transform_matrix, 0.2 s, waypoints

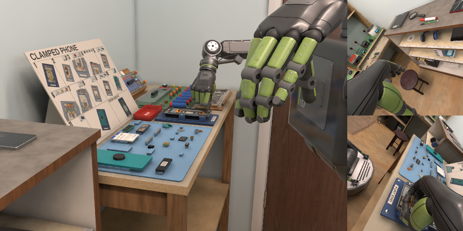R 272 -441 30, -1 1 -100, 37 93 0, 0, tips 17 40 106, 19 50 107, 7 44 64, -10 41 57, -22 41 52. L 295 368 277, 0 1 -100, -83 -55 -1, 96, tips 15 12 123, 21 -106 124, 4 -106 125, -13 -107 122, -28 -104 102. Base. Camera 439 792 388, -4 -96 -29, -100 4 1
right matrix: -0.931 0.365 -0.010 0.272 0.365 0.931 0.008 -0.441 0.013 0.004 -1.000 0.030; gripper: 0.000; thumb: 0.017 0.040 0.106; index: 0.019 0.050 0.107; middle: 0.007 0.044 0.064; ring: -0.010 0.041 0.057; little: -0.022 0.041 0.052
left matrix: 0.555 -0.832 0.003 0.295 -0.832 -0.555 0.006 0.368 -0.003 -0.006 -1.000 0.277; gripper: 0.096; thumb: 0.015 0.012 0.123; index: 0.021 -0.106 0.124; middle: 0.004 -0.106 0.125; ring: -0.013 -0.107 0.122; little: -0.028 -0.104 0.102
base: 0.000 0.000 0.000

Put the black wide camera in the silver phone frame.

right matrix: -0.931 0.366 -0.009 0.272 0.365 0.931 0.009 -0.441 0.012 0.005 -1.000 0.034; gripper: 0.001; thumb: 0.019 0.048 0.102; index: 0.021 0.044 0.104; middle: 0.007 0.045 0.063; ring: -0.010 0.043 0.055; little: -0.021 0.042 0.051
left matrix: 0.552 -0.834 -0.001 0.294 -0.834 -0.552 0.010 0.369 -0.008 -0.005 -1.000 0.277
